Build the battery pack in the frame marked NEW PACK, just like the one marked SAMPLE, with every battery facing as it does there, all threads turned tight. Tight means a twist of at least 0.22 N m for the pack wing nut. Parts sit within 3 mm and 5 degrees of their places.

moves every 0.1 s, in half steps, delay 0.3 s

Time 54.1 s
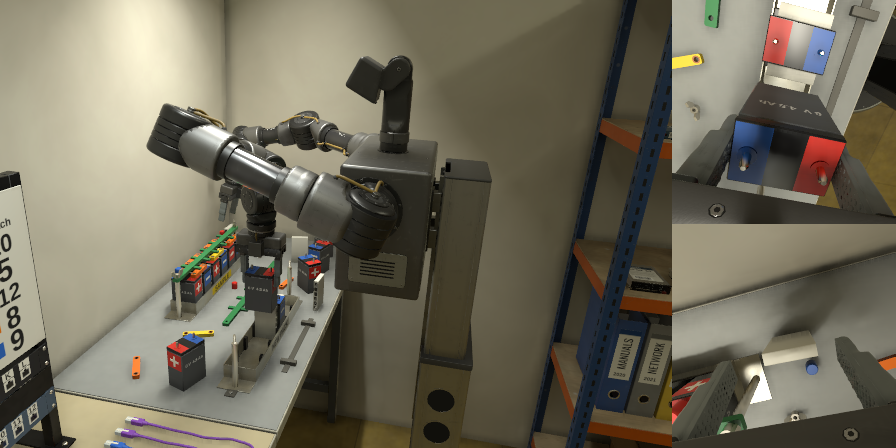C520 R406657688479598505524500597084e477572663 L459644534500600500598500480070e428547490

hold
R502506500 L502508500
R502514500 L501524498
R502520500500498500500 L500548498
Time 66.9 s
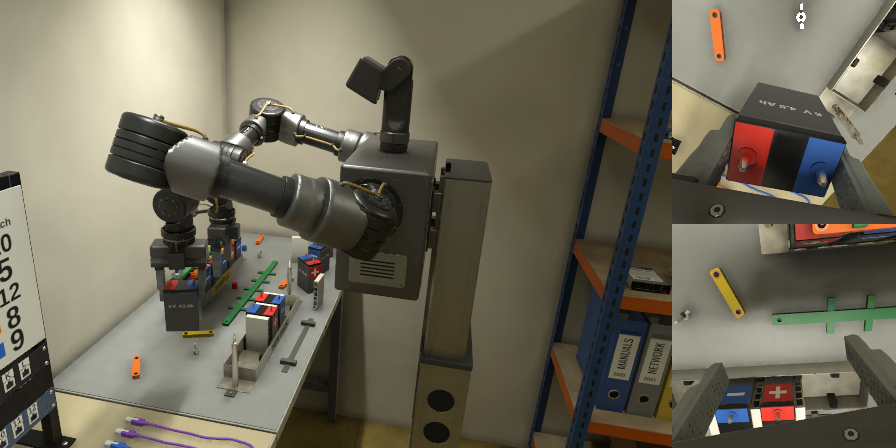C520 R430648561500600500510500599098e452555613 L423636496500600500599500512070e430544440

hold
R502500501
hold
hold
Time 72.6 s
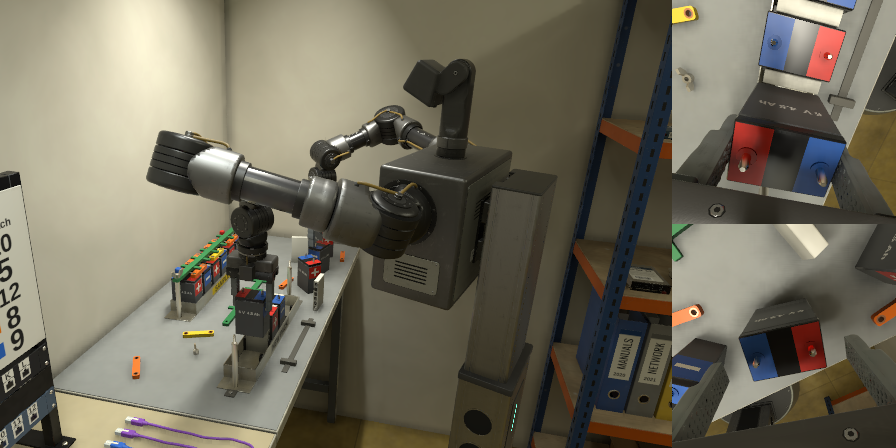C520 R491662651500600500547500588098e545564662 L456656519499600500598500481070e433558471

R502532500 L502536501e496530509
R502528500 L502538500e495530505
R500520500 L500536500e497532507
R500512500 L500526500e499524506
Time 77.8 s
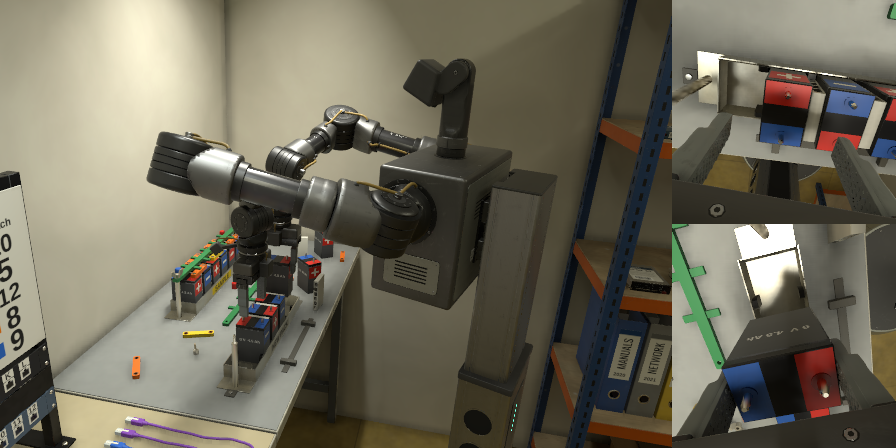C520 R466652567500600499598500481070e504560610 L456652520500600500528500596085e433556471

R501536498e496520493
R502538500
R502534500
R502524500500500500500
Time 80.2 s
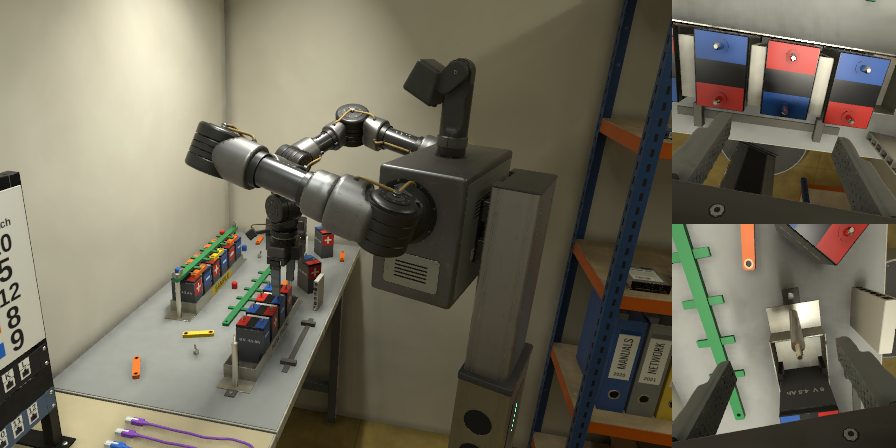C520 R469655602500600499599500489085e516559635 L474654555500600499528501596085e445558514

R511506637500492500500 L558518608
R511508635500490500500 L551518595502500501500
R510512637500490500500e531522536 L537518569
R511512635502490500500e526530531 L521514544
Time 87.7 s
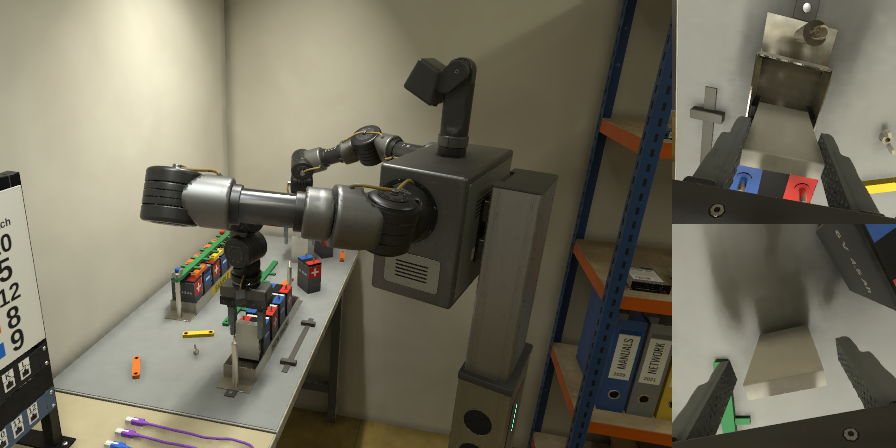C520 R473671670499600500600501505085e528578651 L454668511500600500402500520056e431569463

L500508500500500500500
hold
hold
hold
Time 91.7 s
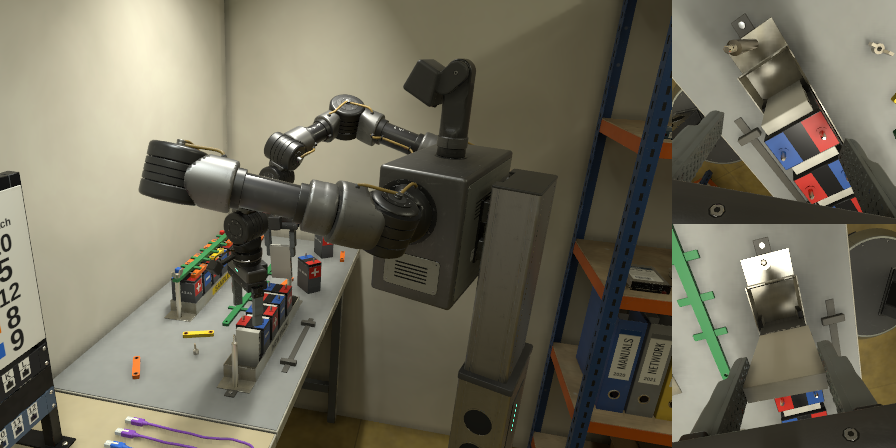C520 R467643576507600499598493480056e507552614 L455653511500600501445500583098e433557460

R498584500e487550499
R500578498e486550491
R501560496e490538492
R501538494
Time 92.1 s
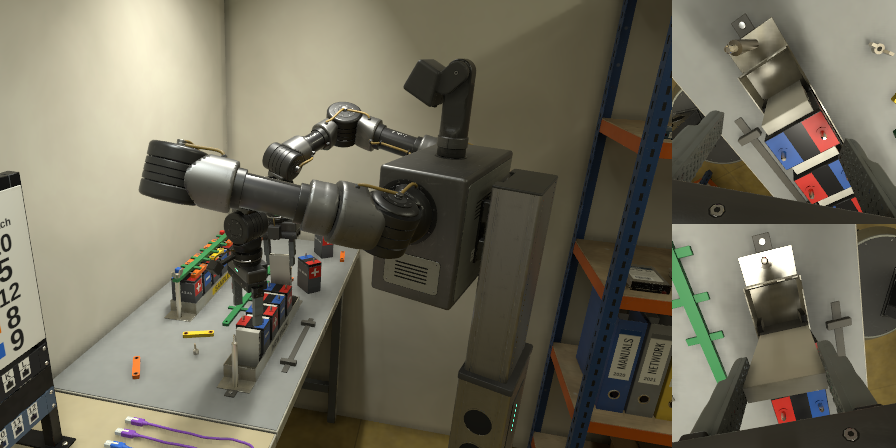C520 R467654576507600498598493481056e505560614 L455653511500600501445500583098e433557460

R501526498
R498512500
R496506501500500502500
R498506500501500506500
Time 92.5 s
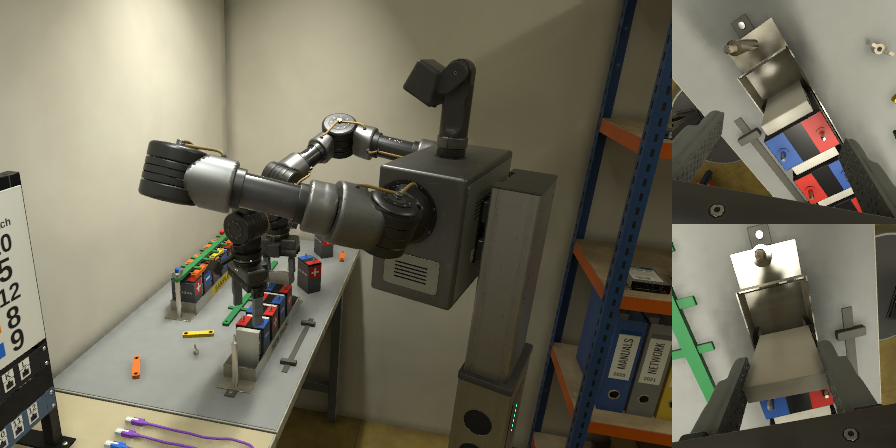C520 R467663575507600498598493481056e503566613 L455653511500600501445500583098e433557460

R504508499502500510500
R506514499502500510500
R506520499502500508500
R504528499501500504500
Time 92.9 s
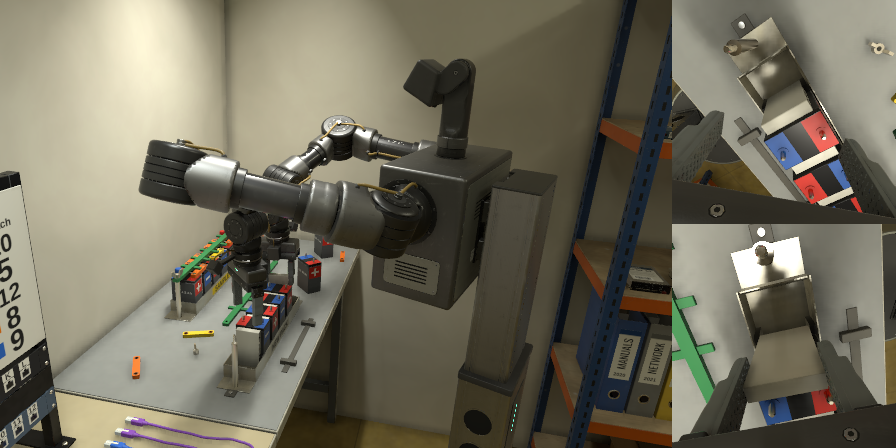C520 R467665575504600499598496481056e504567613 L455653511500600501445499583098e433557460

R502532500
R502526500
R502518500500500500512
hold
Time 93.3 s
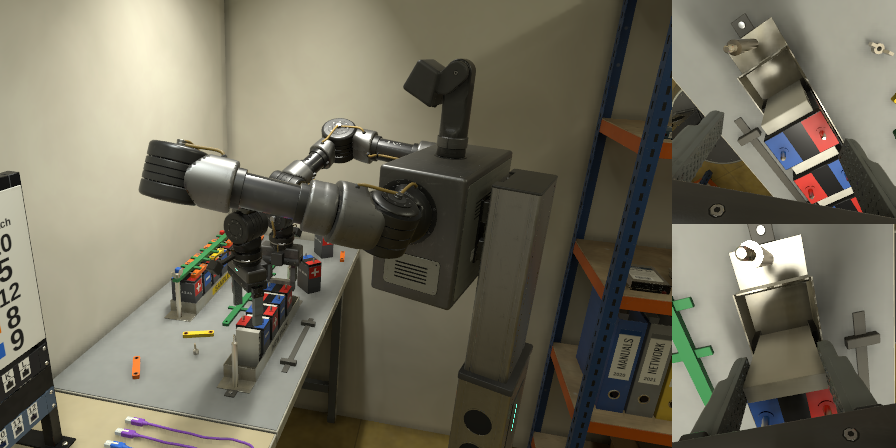C520 R467670575500600500598500481056e504570614 L455653511500600501445500583098e433557460

R500504500
hold
R500498500 L500500502
R500482500 L506498517
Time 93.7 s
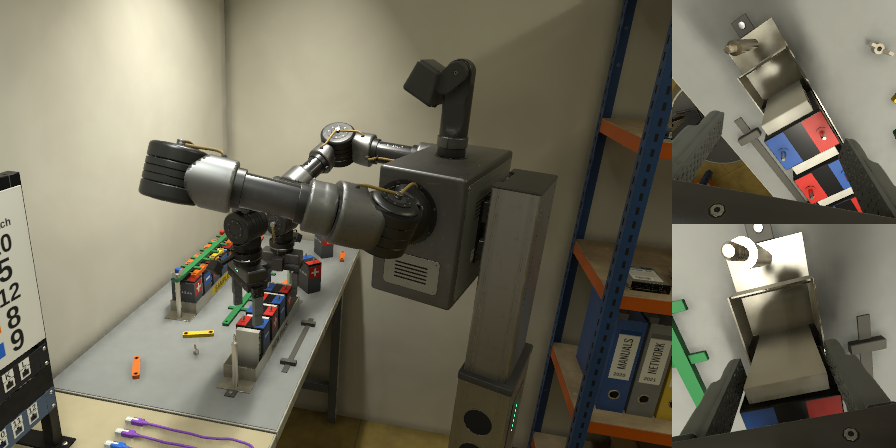C520 R468672575500600500598500481068e503572614 L455653511500600501445500583098e433557460

R500462502 L513496538501500498500
R500436502 L523494573504500493500
R504420507500502500530 L532494601507500488500
R512424542500510500500 L539494624509502488500e504502598
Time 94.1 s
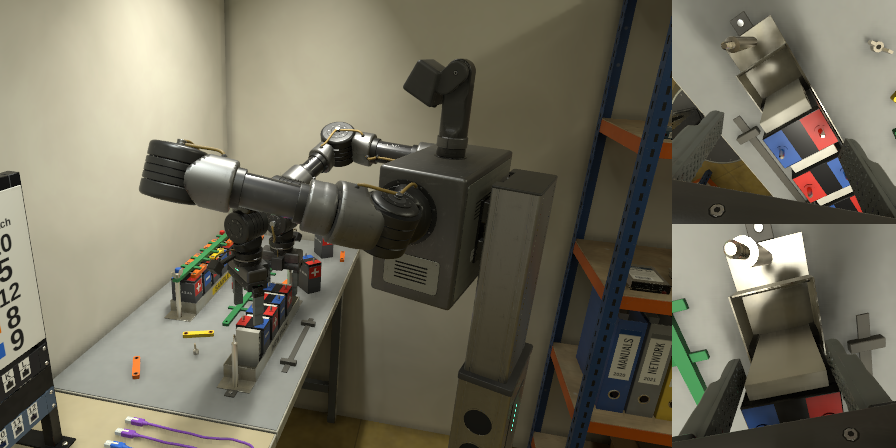C520 R467669575500600500598500481068e504570615 L455652514500600501445500583098e433557463

R522444585500520500500e544452572 L542494634509502488500
R530472620500528500500 L543492640509500488500
R533490634500530500500 L544490644509500486500
R534502636500532500500 L545492639509500486500
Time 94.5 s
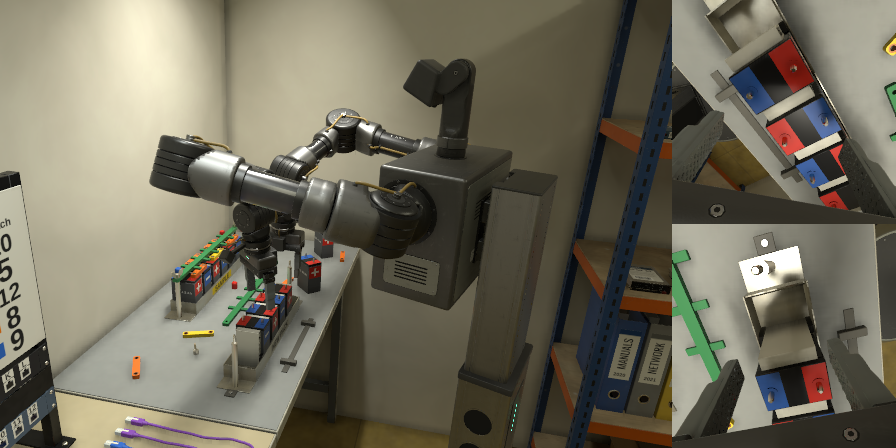C520 R469656582500600500597500475086e508560622 L462651534508600506445500584098e434558480

R531502634500532500500 L543492638509500486500
R533502634500532500500e570500580 L542492636511500487500e533514597
R534500636500532500500e570498572 L543492638511500487500e539514596
R534500636500532500500e568498564 L544496637511500487500e545516594
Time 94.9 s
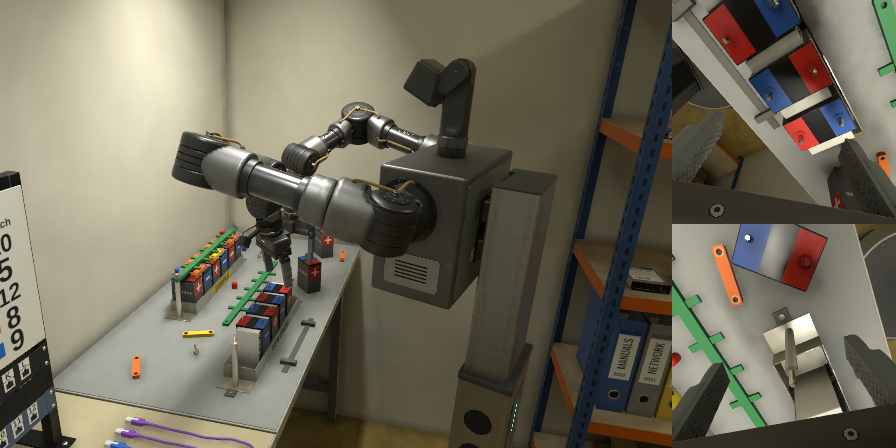C520 R474655604499600500591501458098e517559636 L469650558516598510445500584098e436560495

R534502636500532500500 L544502637509500486500
R533502634500530500500 L542514636509500486500
R533502634500532498500 L540522635511498487500
R533500634500532500500 L538530627509498488500
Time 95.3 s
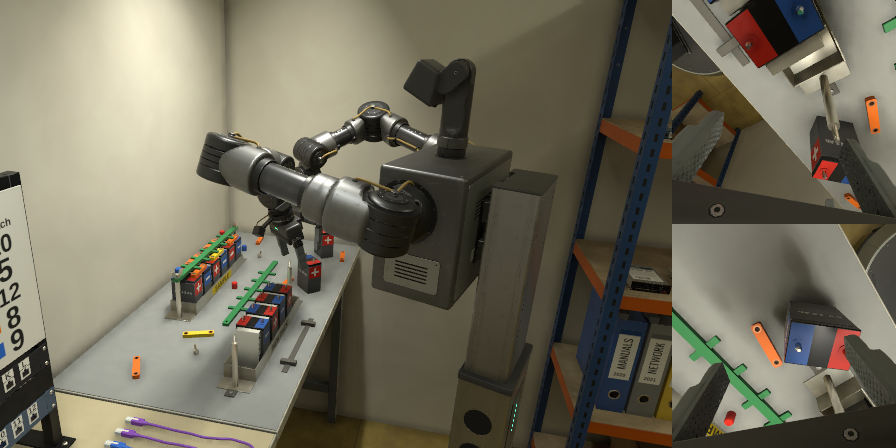C520 R481655633499600500579500438098e533559653 L478649587526595516445500584098e446564518

R533500634502532500500e544506529 L536530617510500489500
R533500634502532500500e536504522 L527524590508500492500
R531500632502530500500e524508515 L518516561
R529502623500530500500e517514512 L505508530
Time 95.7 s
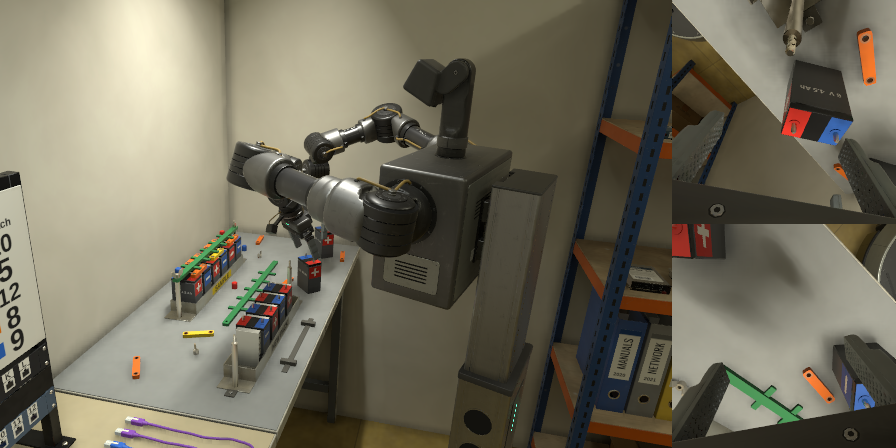C520 R488655658500600499564500423098e544561661 L486654612534591522445501584098e459573536

R527506609502526500500 L500504510502500500500
R518508578502518500500
R511508549502512500500
R505504521
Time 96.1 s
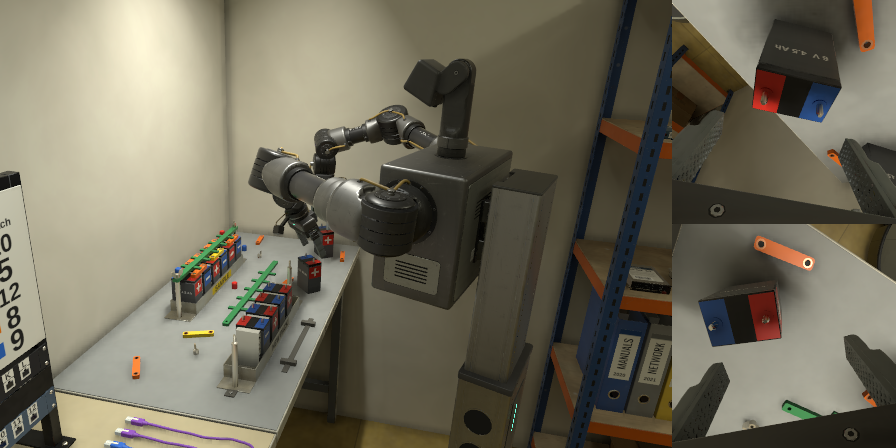C520 R493656682500600499548499412098e548563663 L488656620536590524445500584098e465576542

hold
hold
hold
hold
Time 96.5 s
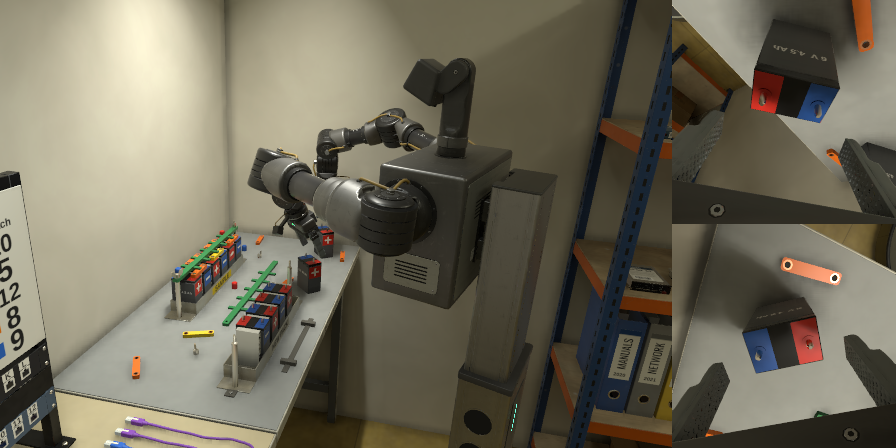C520 R495657689500600500543500410098e547565663 L488656620536590524445500584098e465576542

hold
L498522500
L498544500
L500570500
L500576500
L500562500500498500500
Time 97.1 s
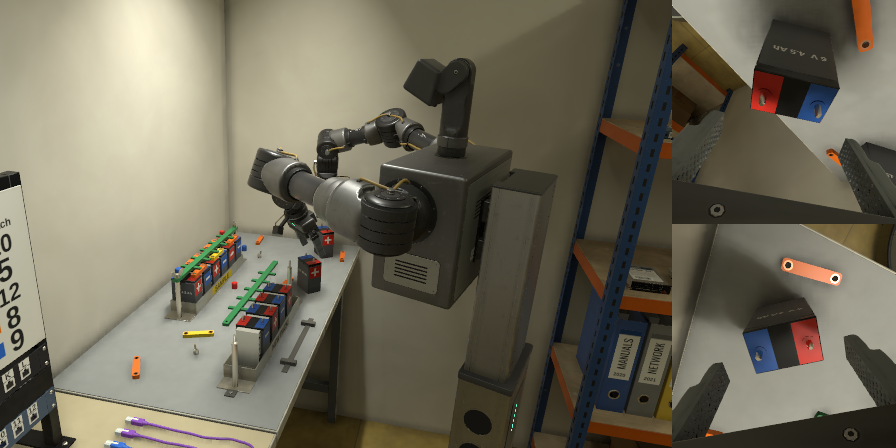C520 R495657688500600500543500410098e547565663 L488657620536590524445500584098e465576542

L498536500500498500460
hold
L501504498
hold
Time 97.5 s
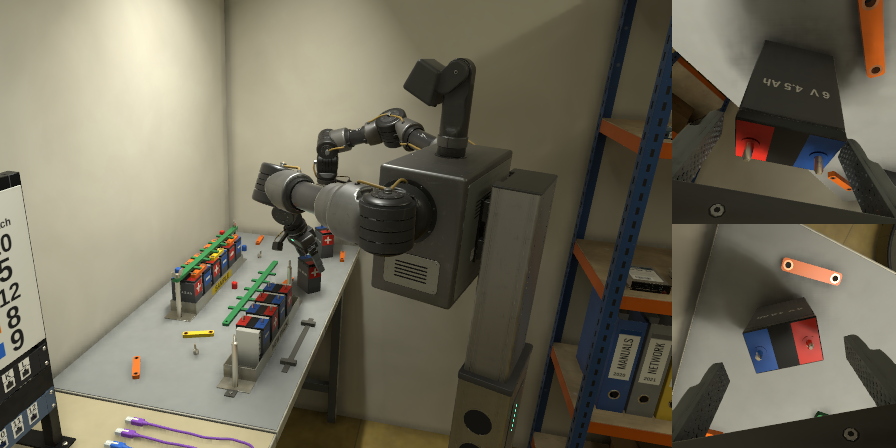C520 R495657689500600500543500410098e547565663 L488671620536590524445500583098e468586543

hold
hold
L500496500
L500482500
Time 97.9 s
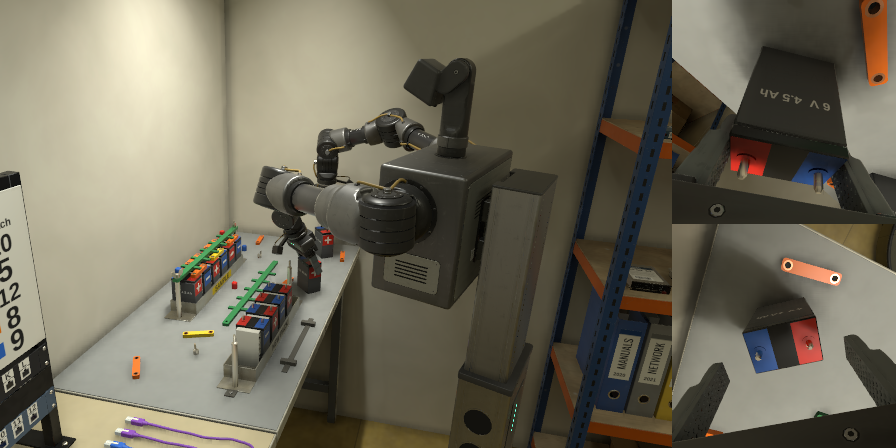C520 R495657688500600500543500410098e547565663 L488672620536590524444500583070e468587543

L500462498
L494426485500498500500
L490392465500494500500e444424455
Re500502498 L484370450502490500500e434412439
L484364442502490500500e437414431
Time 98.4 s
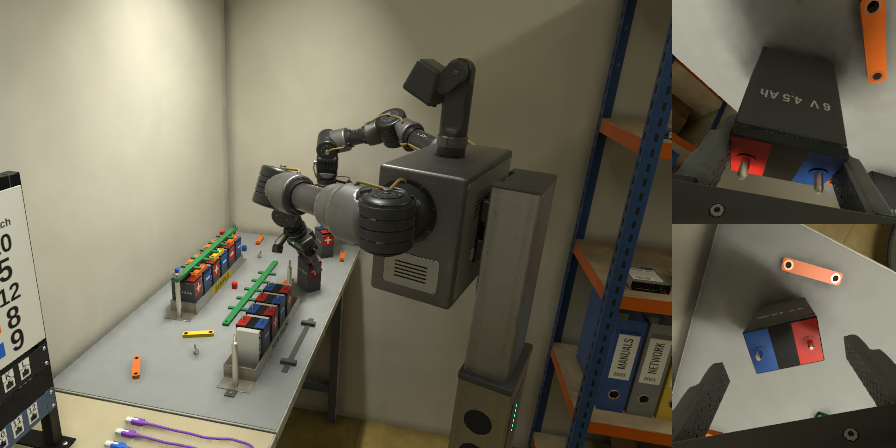C520 R495657689500600500543500410098e547565663 L488669620536590524444500583070e467585543

L481376437500488500500e441422425
L479390429500488500500e444434421
L473420412500482500500e439454405
L469448392500480500500e433472388
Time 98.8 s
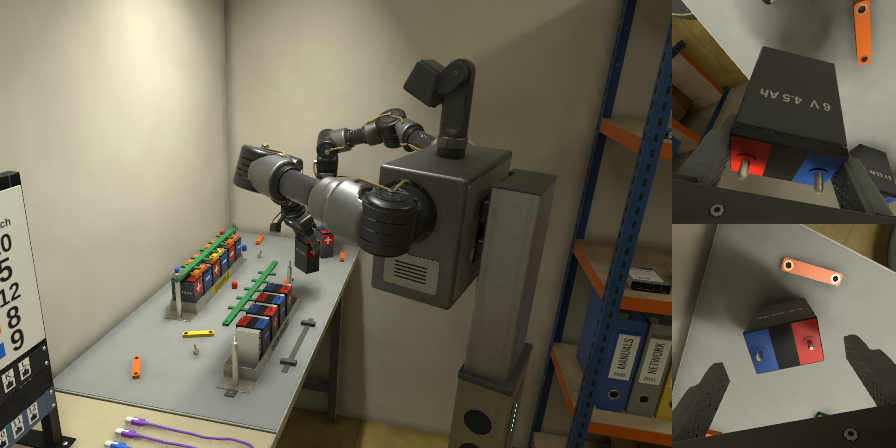C520 R495657689500600500543500410098e547565663 L485649613535590526440500580070e456571533

L462476373500476498500e432494374
L460490365501474498500e438502365
R500498498 L460500364500474498500e445510361
L462504363500474500500e457510358
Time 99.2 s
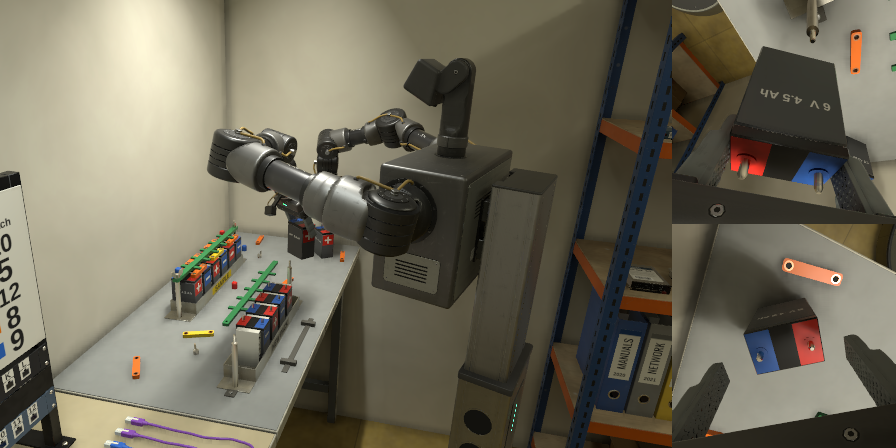C520 R495657689500600500543500410098e547565663 L480633594531590530430500572070e442561510

L462504365500474500500e469508357
L462504365500474500500e478508353
L460506364500474498500e490510350
L459506362500472500500e501512346
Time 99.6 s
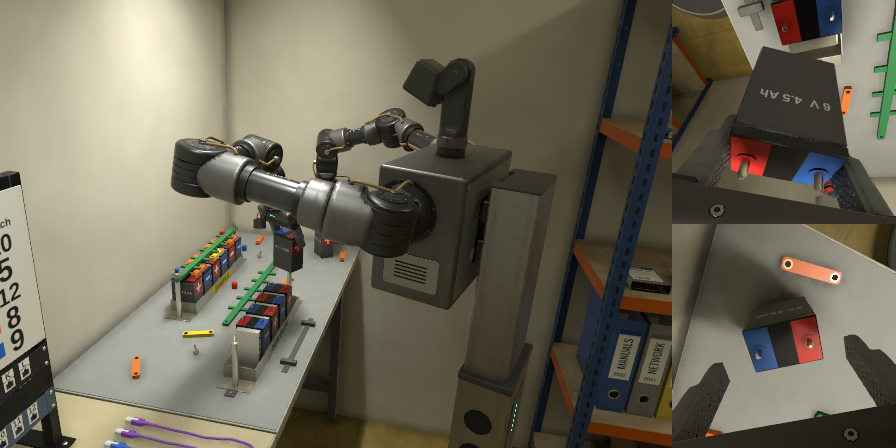C520 R495657688500600500543500410098e547566663 L472633569525590536419500559070e433564483

L459508362500472500500e515510343
L460506364500474500500e527514342
L460506365500474500500e539518343
L461510367498474500500e548522347
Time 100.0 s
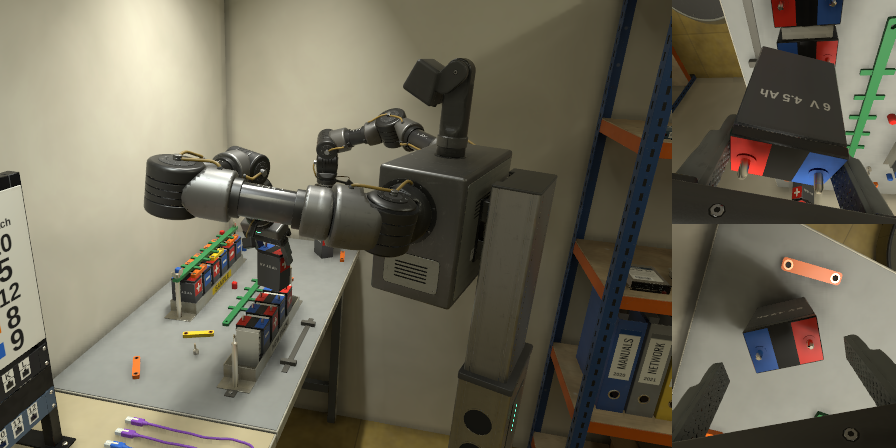C520 R495657688500600500543500410098e547566663 L465635544519590540410499544070e433566455

L465520379500476500500e558526363
L472528400500480498500e556522388
L482528432e542518424
Re500502500 L489520463498494500500e520516464
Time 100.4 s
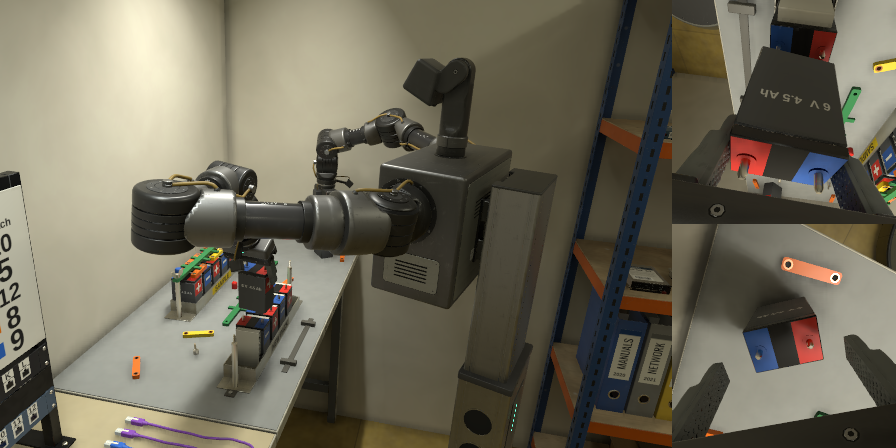C520 R495657688500600500543500410098e547565663 L457637519512590542404499527070e441570426

Re498500500 L495510489e507510488
L500502498e501500498
hold
hold
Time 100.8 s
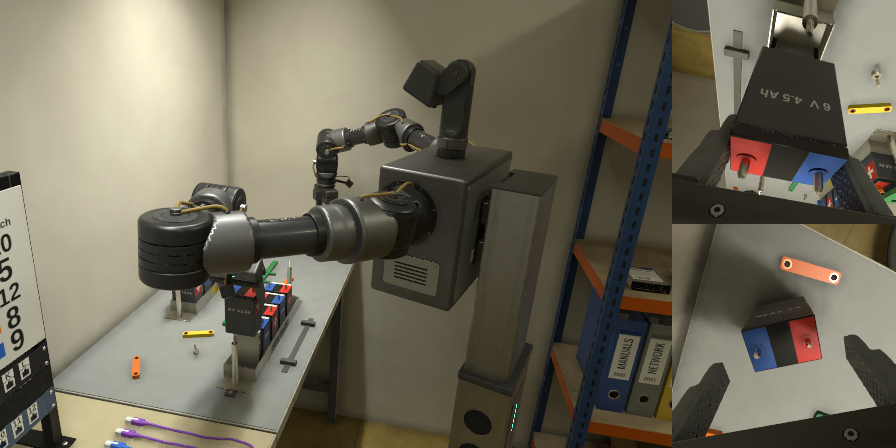C520 R495657688500600500544500410098e547566663 L454643506509590543402500520070e447574416

hold
hold
hold
L502496501
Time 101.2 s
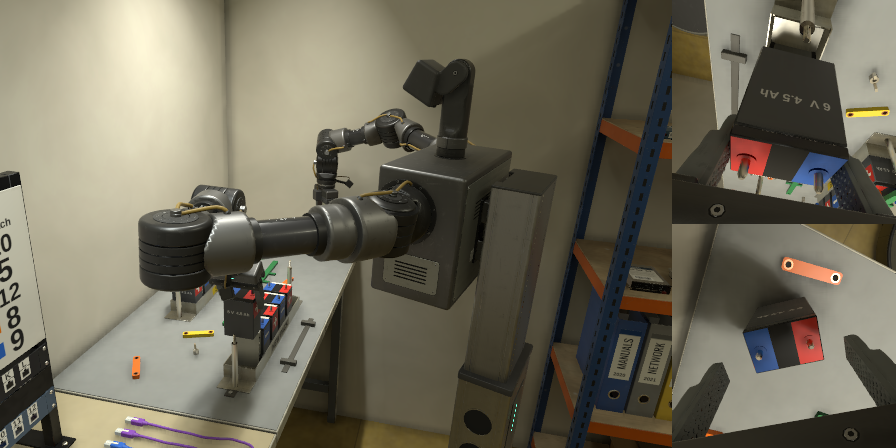C520 R495657688500600500543500410098e547566663 L454643506509590543402500520070e447573416

hold
hold
hold
R502508500 L500506500502498500500
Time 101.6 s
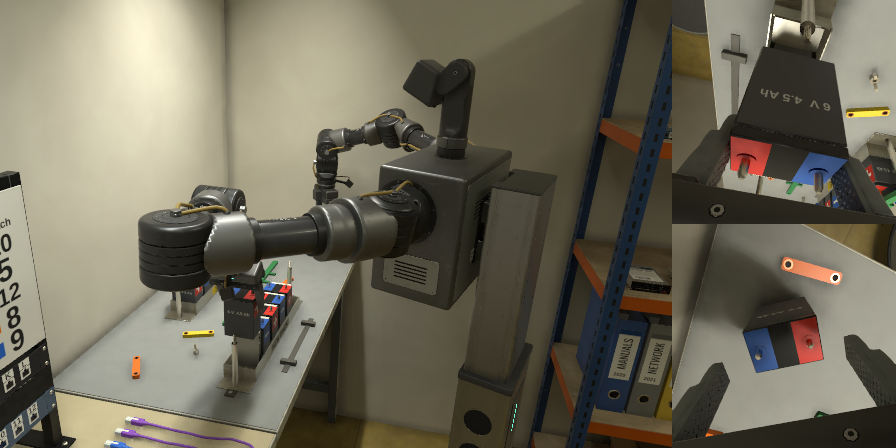C520 R495657688500600500543500410098e547566663 L454643507509590543402500520070e446573416

R500518500 L500522500
R500526500 L500548500
R500526500 L500564500
R502528500 L500570502
R502530500 L500562502
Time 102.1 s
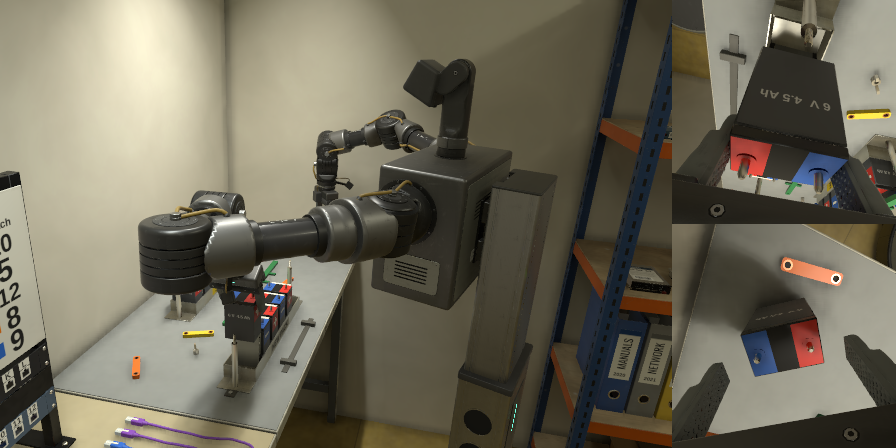C520 R495659688500600500543500410098e547567663 L454646507508590544402500519070e447575416

R500534500e499534506 L503550503
R500536500 L502538501
R502532501 L502536501
R502528500 L502538500
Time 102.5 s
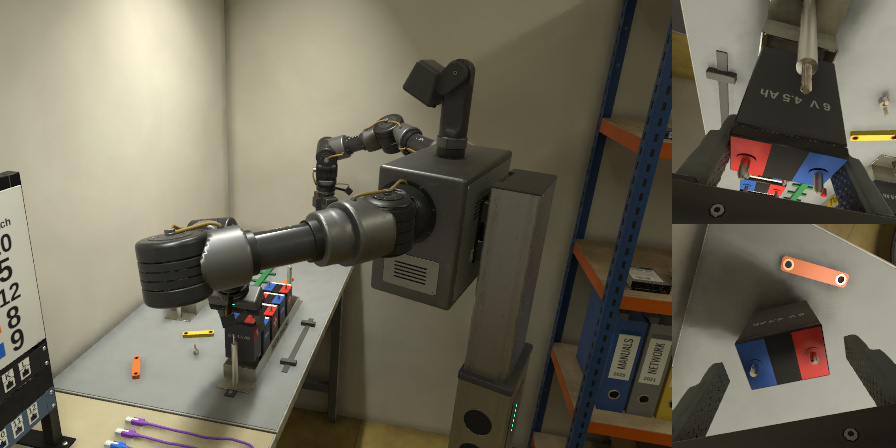C520 R494665688500600500544500410098e546572664 L454661507509590544402500519070e445583418

R500518500 L502536500
R500512498 L500526498500498500500
R500508500 L501514498
R502506500500500502460 L502510500500500500512
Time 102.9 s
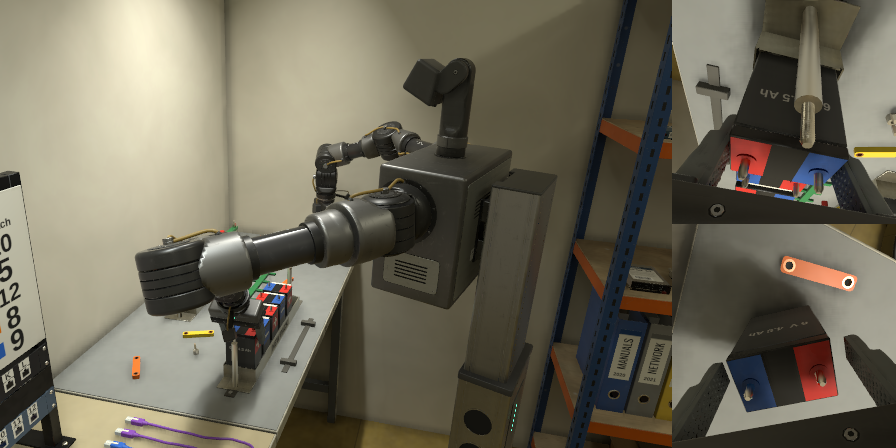C520 R495671688500600500543500410098e545577663 L454669508509590543402500519070e445587419

R502504501
hold
hold
hold
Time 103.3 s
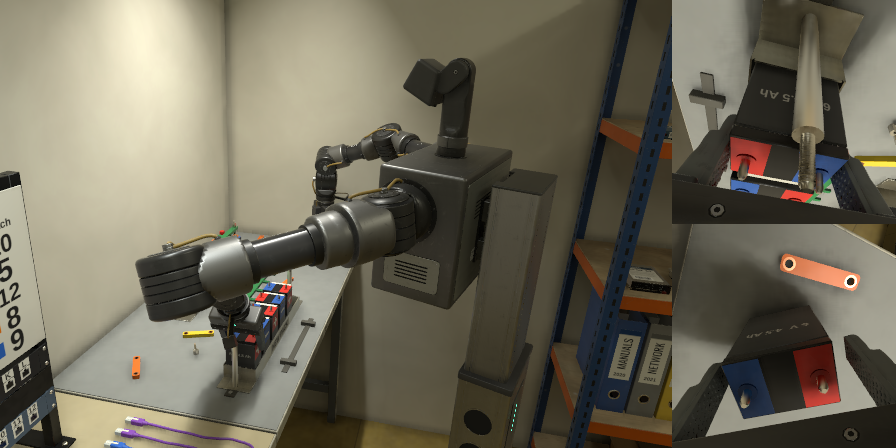C520 R495672688499600500543501410091e546577664 L454671508509590543402500519081e445588419

hold
R500496500 L500498500
R500486500 L500484500
R499472494500494500500 L500464500
R493452471500470500500 L502430500
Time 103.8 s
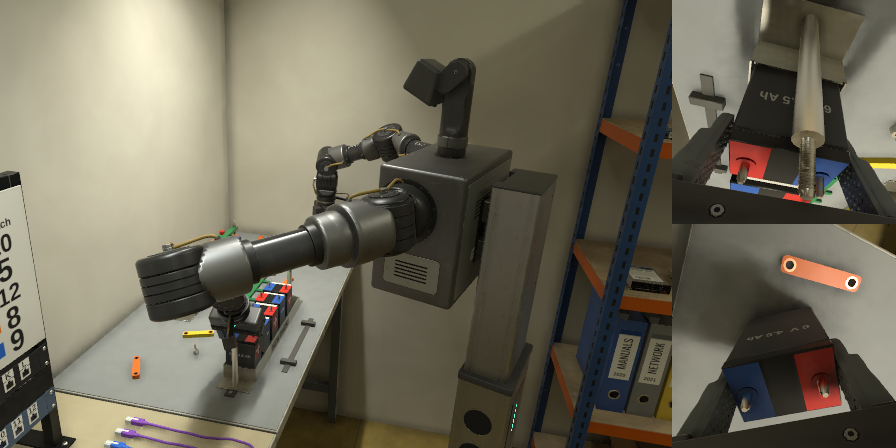C520 R495672689499600500543501410070e546577664 L454671508509590543402500519082e445588420

R487442444500440500500 L503406497500502500464e501448494
R482438422500418500500 L503406495496518501500
R480444414500408500500 L504424493491540504500
R478452413500404500500 L505454495487564505500
